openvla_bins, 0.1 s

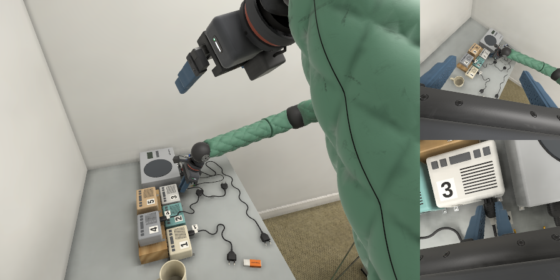R -127 220 1117, -43 81 40, -27 -54 80, 19. L 10 -105 368, -40 16 90, 79 -43 43, 110. Camera 840, -1 -83 -55

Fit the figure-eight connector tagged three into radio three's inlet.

125 128 127 128 128 128 0 128 128 128 128 128 128 255
